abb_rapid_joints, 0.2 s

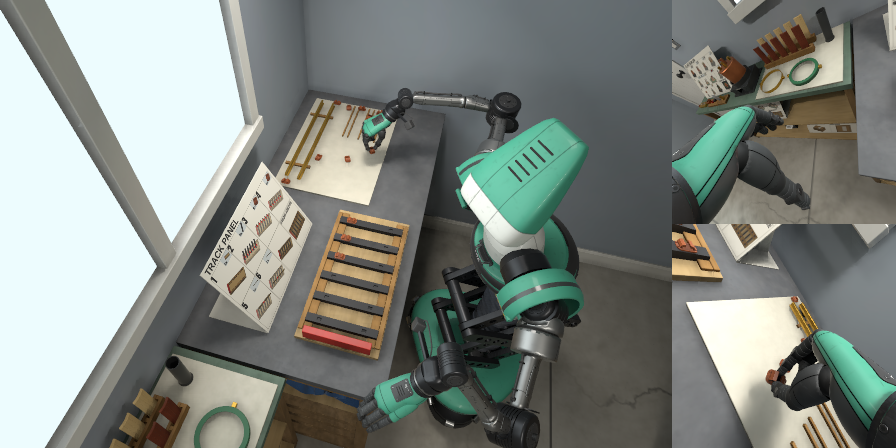R joints 94 127 -75 114 111 -54 -24, 367 -544 899, 4 -4 -100, 99 14 4, 3, tips 16 33 124, 16 58 126, 7 45 63, -10 43 57, -22 42 51. L joints 65 56 -2 111 55 -113 25, 515 386 1026, 1 -1 -100, -99 -17 -1, 96, tips 15 12 123, 21 -106 124, 4 -106 125, -13 -107 122, -28 -104 102. Torso joints 135. Base. Camera 662 646 2046, -8 -60 -80, -99 14 0
T_ROB_R: MoveAbsJ [93.8,126.6,-75.2,114.2,111.1,-54.3,-24.3], vmax, fine, tool0;
T_ROB_R: g_MoveTo 2.9;
T_ROB_R: Set_thumb [15.7,33.3,123.9];
T_ROB_R: Set_index [15.8,57.6,125.6];
T_ROB_R: Set_middle [6.7,44.7,63.4];
T_ROB_R: Set_ring [-10.2,42.6,56.6];
T_ROB_R: Set_little [-21.9,41.8,51.3];
T_ROB_L: MoveAbsJ [65.0,55.9,-1.6,110.8,55.5,-113.3,25.2], vmax, fine, tool0;
T_ROB_L: g_MoveTo 96.0;
T_ROB_L: Set_thumb [15.1,12.0,123.1];
T_ROB_L: Set_index [21.1,-105.7,124.2];
T_ROB_L: Set_middle [4.0,-106.2,125.3];
T_ROB_L: Set_ring [-12.5,-106.9,121.5];
T_ROB_L: Set_little [-28.1,-104.4,102.2];
Set_torso [134.9];
Set_base [0.0,0.0,0.0];

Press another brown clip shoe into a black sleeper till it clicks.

T_ROB_R: MoveAbsJ [92.9,122.7,-73.3,120.5,110.3,-52.7,-21.6], vmax, fine, tool0;
T_ROB_R: g_MoveTo 0.0;
T_ROB_R: Set_thumb [16.6,43.2,121.0];
T_ROB_R: Set_index [17.8,47.6,122.3];
T_ROB_R: Set_middle [6.7,44.7,62.8];
T_ROB_R: Set_ring [-10.3,42.9,56.0];
T_ROB_R: Set_little [-21.5,41.7,51.6];
